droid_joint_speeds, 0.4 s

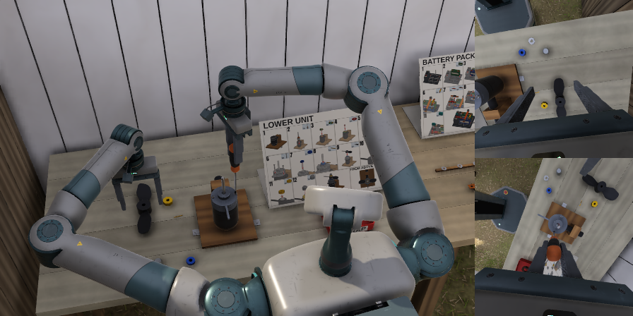R joints 120 4 -98 81 -60 89 -27, 564 86 1165, 0 1 -100, 98 20 0, 29. L joints 103 57 -94 102 -82 95 -141, 590 374 1028, 0 0 -100, 10 100 0, 98. Torso joints 684. Camera -557 356 2287, 69 -17 -70, -27 -96 -3

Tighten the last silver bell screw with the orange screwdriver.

[0.22, -0.06, -0.32, 0.02, 0.28, -0.24, 1.90, 1.00, 0.00, 0.00, 0.00, 0.00, 0.00, 0.00, 0.00, 0.23, 0.001]
